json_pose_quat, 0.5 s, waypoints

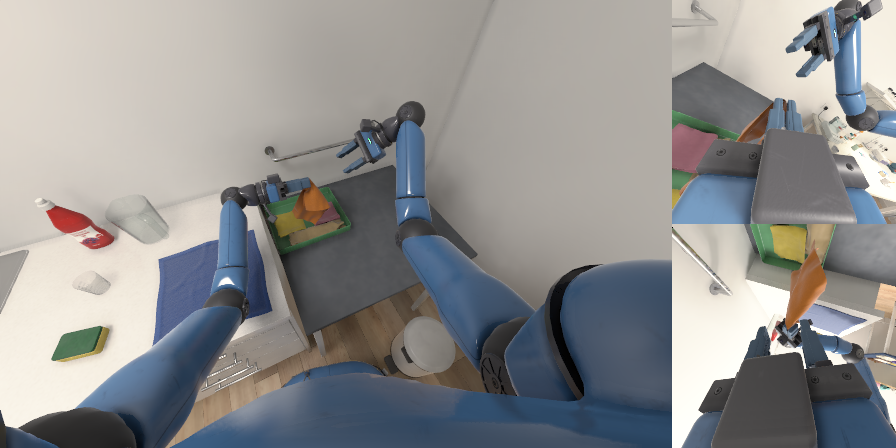R 681 -144 1155, 15 74 -66, -85 -25 -47, 45. L 662 -14 1106, 16 -99 0, -89 -15 43, 6. Base. Head -10 52. Camera 104 -13 1596, 60 -11 -79, -17 -98 0
{"right": {"position": [0.681, -0.144, 1.155], "rotation": [0.389, -0.777, 0.474, 0.142], "gripper": 0.045}, "left": {"position": [0.662, -0.014, 1.106], "rotation": [0.564, 0.629, -0.327, 0.424], "gripper": 0.006}, "base": [0.000, 0.000, 0.000], "head": [-0.176, 0.909]}

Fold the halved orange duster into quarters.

{"right": {"position": [0.680, -0.152, 1.155], "rotation": [0.414, -0.836, 0.354, 0.070]}, "left": {"position": [0.661, -0.012, 1.110], "rotation": [0.590, 0.688, -0.259, 0.335], "gripper": 0.000}}
